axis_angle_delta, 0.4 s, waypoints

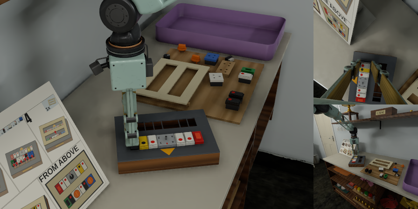R 1037 181 93, 0 0 -100, 52 -85 0, 45. Base. Camera 614 936 758, 35 -75 -56, -91 -41 -1

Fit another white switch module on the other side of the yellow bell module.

position: 0.0 0.0 -1.0; rotation: 0.17 -0.98 -0.03 0.1; gripper: 3.6
base: 0.0 0.0 0.0
